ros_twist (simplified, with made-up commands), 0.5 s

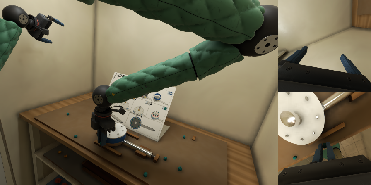R 309 -392 62, 0 0 -100, -74 -68 0, 14. L 665 -44 473, 93 -31 -22, 0 58 -82, 110. Base. Camera -244 -488 486, 95 -6 -32, -2 -99 12

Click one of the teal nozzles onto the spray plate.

right_twist: {linear: {x: 0.085, y: -0.049, z: 0.054}, angular: {x: 0.00, y: 0.00, z: 0.00}}
right_gripper: {position: 0.000}
left_twist: {linear: {x: 0.000, y: 0.000, z: 0.000}, angular: {x: 0.00, y: 0.00, z: 0.00}}
left_gripper: {position: 0.110}
cmd_vel: {linear: {x: 0.000, y: 0.000}, angular: {z: 0.000}}
